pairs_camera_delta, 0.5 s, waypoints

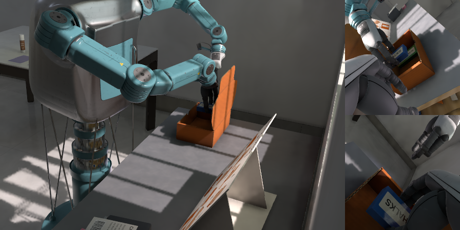R 143 -32 1672, 6 92 38, 39 -38 84, 45, tips 15 16 124, 21 75 125, 4 76 125. L 170 -123 1822, 2 95 33, 14 -32 94, 18, tips 15 -24 124, 15 -69 125, 6 -44 74. Base. Camera 763, 5 -90 -42

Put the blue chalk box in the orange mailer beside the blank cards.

R: position x=-4 y=+54 z=+24 grip=-14 thumb thumb_x=+1 thumb_y=+20 thumb_z=-4 index index_x=+0 index_y=-14 index_z=-3 middle middle_x=+0 middle_y=-8 middle_z=-2 | L: position x=+0 y=+0 z=+0 grip=-1 thumb thumb_x=+0 thumb_y=-1 thumb_z=+0 index index_x=+0 index_y=+0 index_z=+1 middle middle_x=+0 middle_y=+0 middle_z=-1 | base forward=+0 left=+0 turn_left=+0.0
